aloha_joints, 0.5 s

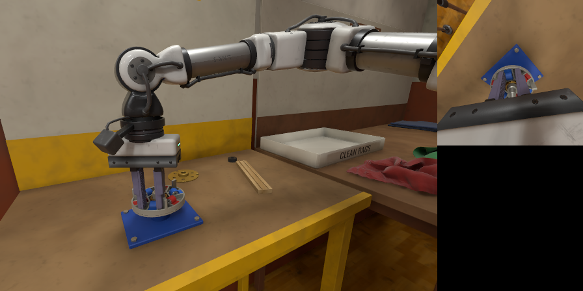R joints -11 104 -98 99 -78 80 117, 503 451 66, 1 0 -100, 16 99 0, 22. Torso joints 586. Base. Camera 138 385 265, 95 -16 -26, -17 -99 0
[-0.192, 1.808, -1.719, 1.729, -1.362, 1.391, 2.046, 0.20, 0.586, 0.000, 0.000, 0.000]

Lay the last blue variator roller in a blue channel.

[-0.188, 1.817, -1.711, 1.732, -1.351, 1.402, 2.044, 0.15, 0.586, 0.000, 0.000, 0.000]
